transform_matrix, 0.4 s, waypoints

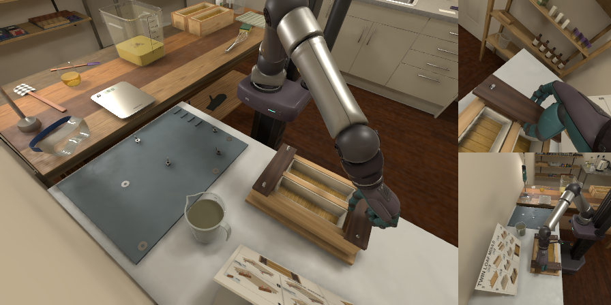R 421 501 109, -1 1 -100, -4 100 1, 45, tips 15 16 124, 24 76 126, 6 76 125, -10 43 56, -22 42 51. Base. Camera 848 344 625, -55 -35 -76, -59 81 5
matrix: -0.999 -0.036 -0.009 0.421 -0.036 0.999 0.010 0.501 0.009 0.011 -1.000 0.109; gripper: 0.045; thumb: 0.015 0.016 0.124; index: 0.024 0.076 0.126; middle: 0.006 0.076 0.125; ring: -0.010 0.043 0.056; little: -0.022 0.042 0.051
base: 0.000 0.000 0.000

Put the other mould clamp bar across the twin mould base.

matrix: -0.999 -0.036 -0.009 0.421 -0.036 0.999 0.011 0.502 0.009 0.011 -1.000 0.107; gripper: 0.030; thumb: 0.016 0.034 0.121; index: 0.022 0.067 0.124; middle: 0.006 0.067 0.123; little: -0.021 0.042 0.051
